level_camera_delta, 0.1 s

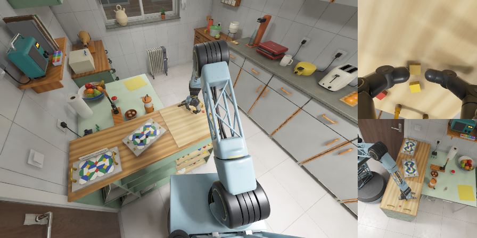R 116 868 770, -1 100 0, -80 0 60, 23, tips 0 -24 158, 30 124 157, 0 22 160, -30 124 157. Base. Camera 908, 0 79 62, 100 0 0

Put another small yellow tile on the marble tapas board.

R506503503501498500501t500500500i500500500m500500500r500500500 B500500500
